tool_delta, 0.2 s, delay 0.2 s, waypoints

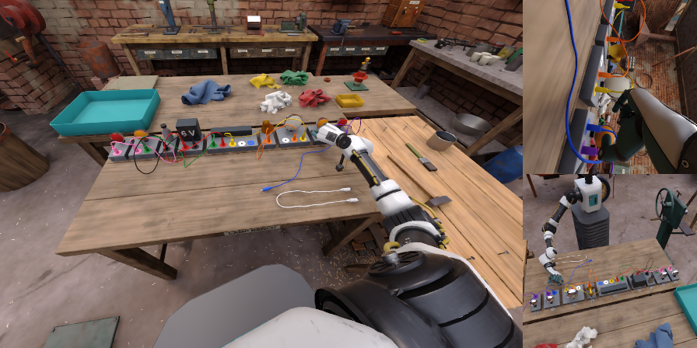R 301 515 667, 17 49 85, -94 -18 29, 27, tips 15 18 107, 16 77 108, 6 43 72, -10 41 63, -22 40 57. Base. Camera 1390, 2 78 63, 100 -3 0

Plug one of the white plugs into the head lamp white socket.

R517501464500499500499t500500500i500501500m500500502r500500503l500500502 B500500500
